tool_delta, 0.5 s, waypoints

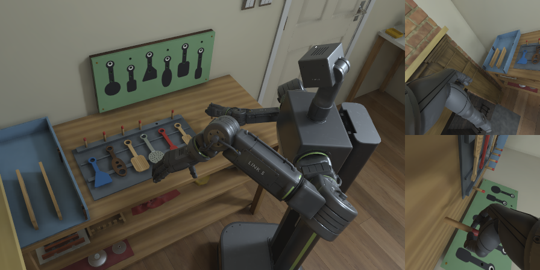R 169 1189 1354, -12 42 90, -99 -1 -13, 3, tips 15 28 90, 15 48 92, 5 38 55, -8 36 49, -18 35 44. L 4 730 563, 0 100 0, 100 0 1, 81, tips 13 10 103, 18 -89 104, 3 -90 105, -11 -90 102, -24 -88 86. Base. Camera 1276, 7 71 70, 99 -10 0

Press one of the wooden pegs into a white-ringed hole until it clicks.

R514499506501496499497t500505498i500496498m500500500r500500500l500500500 L500500500 B500500500
